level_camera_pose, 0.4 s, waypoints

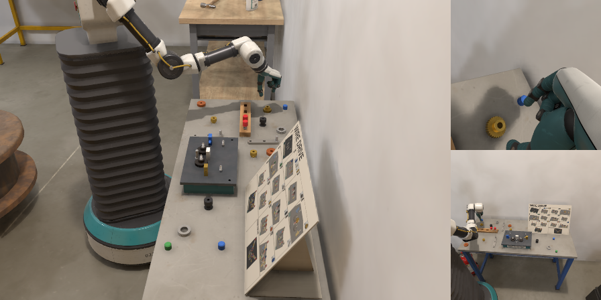R 175 799 1591, 0 100 0, 82 0 57, 32, tips 15 14 124, 15 79 126, 7 44 74, -10 41 66, -22 39 60. Base. Camera 1696, 0 57 82, 100 0 0
R544700648500600500582500557032t500500500i500500500m500500500r500500500l500500500 B500500500

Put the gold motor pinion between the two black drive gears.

R545701648500600500582500557032t499499500i500501500m500499499
